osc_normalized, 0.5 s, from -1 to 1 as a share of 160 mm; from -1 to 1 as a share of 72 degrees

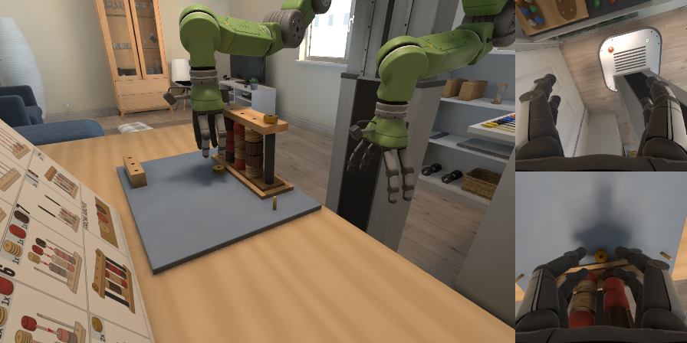R 438 -66 865, -1 0 -100, -15 -99 0, 40, tips 18 -28 147, 18 28 147, -18 28 147, -18 -28 147. L 142 196 808, 0 0 -100, -26 -97 0, 126, tips 18 74 147, 18 -74 147, -18 -74 147, -18 74 147. Base. Camera 665 528 1095, -47 -77 -43, -85 52 0

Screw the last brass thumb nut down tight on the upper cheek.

[0.002, -0.002, -0.117, -0.001, -0.003, 0.005, 0.35, 0.000, 0.000, 0.000, 0.000, 0.000, 0.000, 0.000, 0.000, 0.000, 0.000, 0.000, 0.000, 0.000, 0.000, 0.000, 0.000, 0.000, 0.000, -1.00, 0.000, 0.000, 0.000, 0.000, 0.000, 0.000, 0.000, 0.000, 0.000, 0.000, 0.000, 0.000, 0.000, 0.000, 0.000]
